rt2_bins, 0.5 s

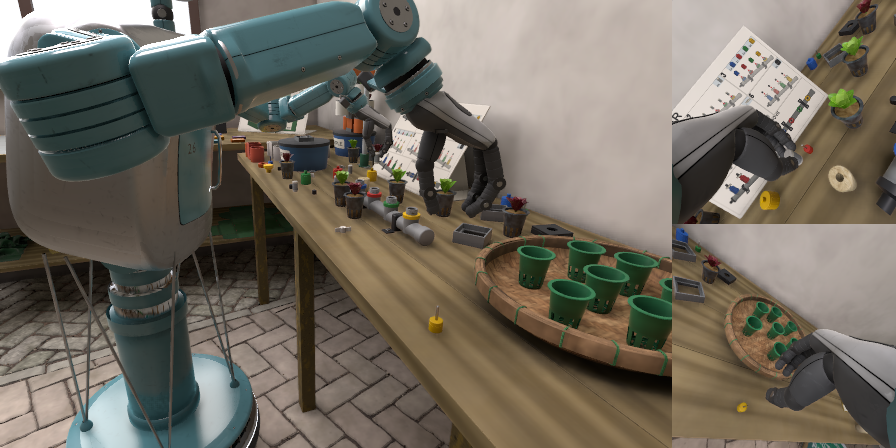R 590 -341 933, 0 0 -100, 100 0 0, 30, tips 15 24 125, 24 69 125, 6 69 125. L 562 352 877, 0 0 -100, -100 -9 0, 7, tips 15 -35 124, 24 -58 125, 6 -57 125. Base. Camera 447 -817 1078, 0 94 -34, 100 1 1

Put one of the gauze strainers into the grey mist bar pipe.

0 128 128 128 128 128 128 176 128 128 128 128 128 128 128 128 128 111 87 141 127 127 56 255 128 128 128 128 128 128 128 128 128 128 128 128
